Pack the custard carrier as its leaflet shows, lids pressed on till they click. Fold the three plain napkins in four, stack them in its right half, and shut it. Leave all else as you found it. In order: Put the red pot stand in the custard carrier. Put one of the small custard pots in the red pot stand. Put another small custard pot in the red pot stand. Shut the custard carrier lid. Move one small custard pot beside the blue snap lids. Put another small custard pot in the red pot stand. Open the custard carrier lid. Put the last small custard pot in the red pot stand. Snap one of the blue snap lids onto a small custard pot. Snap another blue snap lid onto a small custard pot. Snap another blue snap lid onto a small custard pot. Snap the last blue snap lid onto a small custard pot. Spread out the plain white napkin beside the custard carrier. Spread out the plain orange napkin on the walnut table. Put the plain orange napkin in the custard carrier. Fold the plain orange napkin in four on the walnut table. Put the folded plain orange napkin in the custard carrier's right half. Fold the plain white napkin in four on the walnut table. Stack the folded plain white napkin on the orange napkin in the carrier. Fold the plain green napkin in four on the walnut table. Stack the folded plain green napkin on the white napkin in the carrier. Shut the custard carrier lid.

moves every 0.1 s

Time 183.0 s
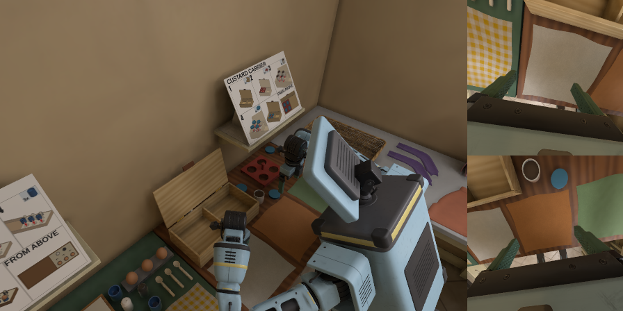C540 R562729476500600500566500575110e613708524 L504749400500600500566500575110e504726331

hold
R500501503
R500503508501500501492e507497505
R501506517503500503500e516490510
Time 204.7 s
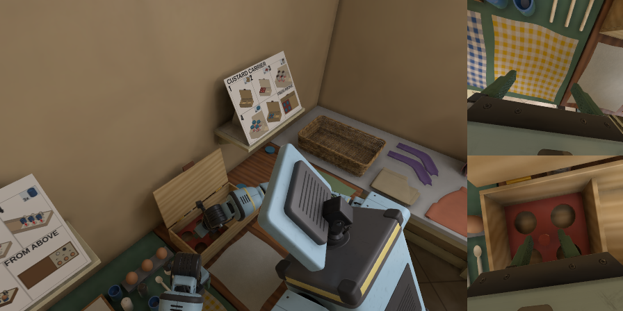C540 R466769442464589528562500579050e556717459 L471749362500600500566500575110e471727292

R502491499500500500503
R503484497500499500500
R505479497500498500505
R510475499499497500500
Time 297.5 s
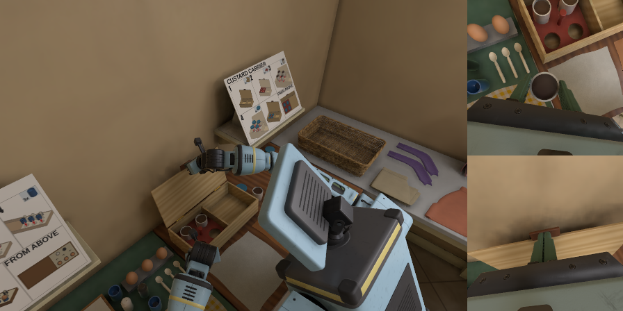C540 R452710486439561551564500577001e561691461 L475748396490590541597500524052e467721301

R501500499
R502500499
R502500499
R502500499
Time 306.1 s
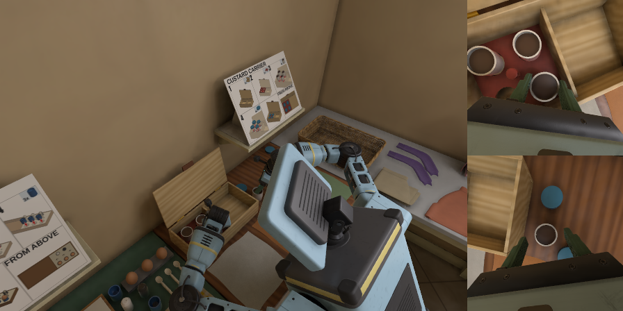C540 R532761504464592511529500596072e629709503 L483768446489591541597500526052e469731350

L500505500
L500504499
L500504499
L500505500
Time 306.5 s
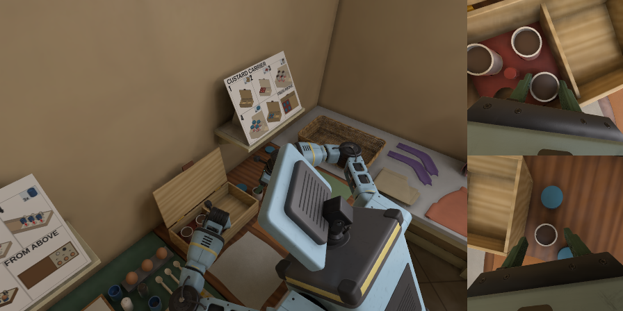C540 R532761504464592511529500596072e629709503 L483770446489591541597500526052e469732350

L500505500
L500504500
L500505500
L500500500
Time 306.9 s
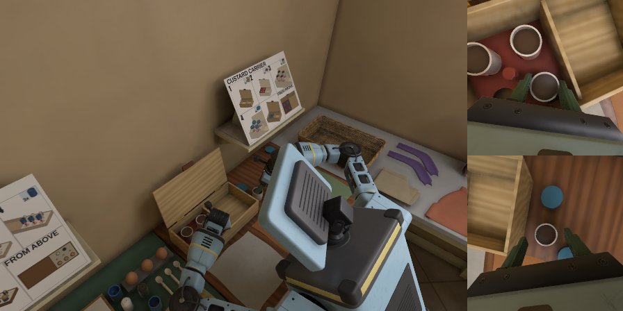C540 R532761504463592511529500596072e629709503 L483771446489590541597500526052e469732350

hold
hold
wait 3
L500500500500500500514
L500500500500500500507
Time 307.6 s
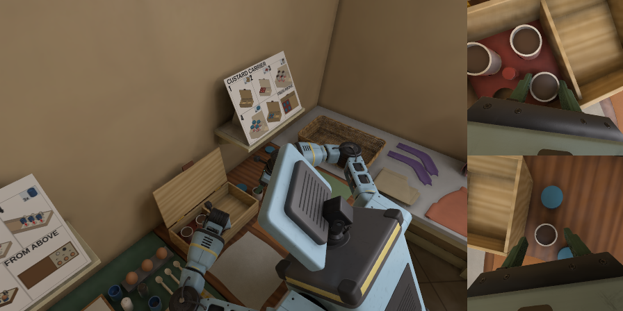C540 R532761504464592511529500596072e629709503 L483771446489591541597500526056e469732350

hold
hold
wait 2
R499502500
R499505501
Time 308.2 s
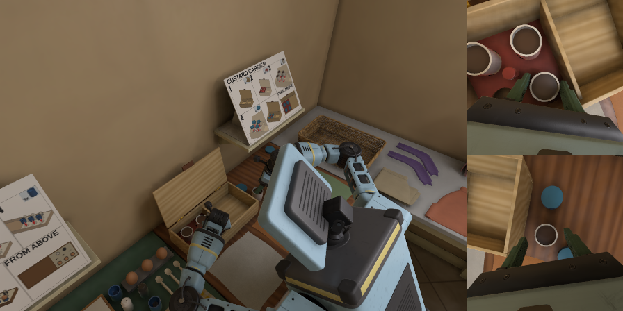C540 R531762504464592511529500596072e629709503 L483771446489591541597500526059e469732350

R498510501
R497513502
R497515502
R497516502
